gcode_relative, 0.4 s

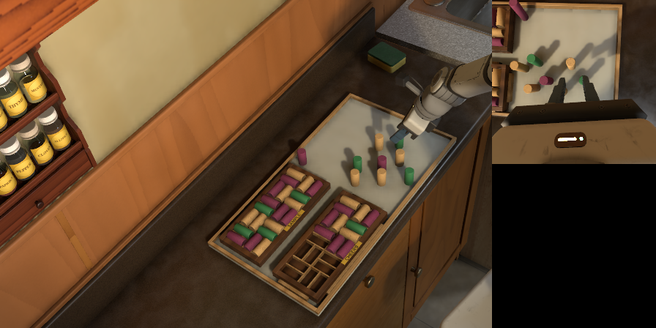R 518 -107 994, 49 14 -86, 28 -96 1, 33. Base. Camera -170 787 2174, 56 -36 -74, -66 -74 -14

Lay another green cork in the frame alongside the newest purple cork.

G91 G1 X2.0 Y-17.7 Z-3.4 A2.0 B-5.8 C1.7 S32.7
